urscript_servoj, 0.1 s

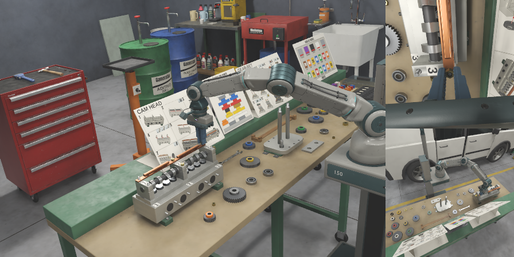R joints 43 58 -38 58 33 74 102, 397 -576 188, 0 1 -100, 4 -100 -1, 12. Torso joints 571. Base. Camera 1462 514 906, -63 -67 -40, -70 71 -9
servoj([0.7477, 1.0108, -0.6686, 1.0043, 0.5812, 1.2955, 1.7797])
rq_move(227)
set_torso([0.571])
set_base([0.000, 0.000, 0.0000])

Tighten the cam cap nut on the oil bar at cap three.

servoj([0.7226, 1.0257, -0.7297, 1.0085, 0.6366, 1.3080, 2.1221])
rq_move(255)
set_base([0.000, 0.000, 0.0004])
